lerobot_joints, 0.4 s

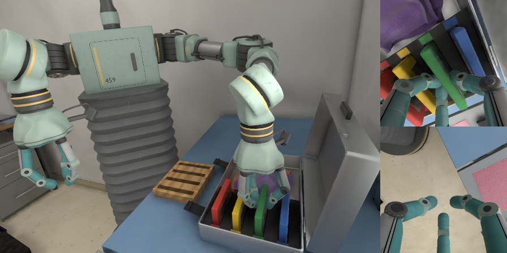R joints 109 32 -115 103 -102 86 -129, 493 -155 976, 0 0 -100, 98 -17 0, 22, tips 0 -19 146, 16 10 147, -17 9 147. L joints 82 30 -91 67 -127 98 57, 616 231 876, 3 2 -100, 66 75 4, 8, tips 0 17 146, 6 -7 143, -6 -7 143. Torso joints 378. Base. Camera 943 16 1204, -91 23 -35, 29 95 -11
{"right_j1.pos": 108.7, "right_j2.pos": 31.7, "right_j3.pos": -115.3, "right_j4.pos": 103.1, "right_j5.pos": -102.4, "right_j6.pos": 85.7, "right_j7.pos": -129.0, "right_grip.pos": 16, "right_thumb_x.pos": 0.0, "right_thumb_y.pos": -19.3, "right_thumb_z.pos": 146.4, "right_index_x.pos": 16.5, "right_index_y.pos": 9.8, "right_index_z.pos": 146.6, "right_middle_x.pos": -16.5, "right_middle_y.pos": 9.4, "right_middle_z.pos": 146.6, "left_j1.pos": 81.9, "left_j2.pos": 29.8, "left_j3.pos": -91.4, "left_j4.pos": 67.5, "left_j5.pos": -126.5, "left_j6.pos": 97.9, "left_j7.pos": 56.8, "left_grip.pos": 5, "left_thumb_x.pos": 0.0, "left_thumb_y.pos": 17.2, "left_thumb_z.pos": 145.7, "left_index_x.pos": 5.8, "left_index_y.pos": -7.1, "left_index_z.pos": 142.7, "left_middle_x.pos": -5.6, "left_middle_y.pos": -7.0, "left_middle_z.pos": 143.1, "t1.pos": 378.3, "forward.pos": 0.0, "left.pos": 0.0, "turn_left.pos": 0.0}

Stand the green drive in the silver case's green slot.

{"right_j1.pos": 108.7, "right_j2.pos": 31.7, "right_j3.pos": -115.3, "right_j4.pos": 103.1, "right_j5.pos": -102.4, "right_j6.pos": 85.7, "right_j7.pos": -129.0, "right_grip.pos": 16, "right_thumb_x.pos": 0.0, "right_thumb_y.pos": -19.9, "right_thumb_z.pos": 146.5, "right_index_x.pos": 16.9, "right_index_y.pos": 10.0, "right_index_z.pos": 146.9, "right_middle_x.pos": -17.1, "right_middle_y.pos": 10.1, "right_middle_z.pos": 146.7, "left_j1.pos": 81.9, "left_j2.pos": 29.7, "left_j3.pos": -91.4, "left_j4.pos": 67.3, "left_j5.pos": -126.5, "left_j6.pos": 97.8, "left_j7.pos": 56.7, "left_grip.pos": 9, "left_thumb_x.pos": 0.0, "left_thumb_y.pos": 21.2, "left_thumb_z.pos": 145.7, "left_index_x.pos": 9.1, "left_index_y.pos": -8.8, "left_index_z.pos": 143.3, "left_middle_x.pos": -8.9, "left_middle_y.pos": -8.7, "left_middle_z.pos": 143.8, "t1.pos": 378.3, "forward.pos": 0.0, "left.pos": 0.0, "turn_left.pos": 0.0}
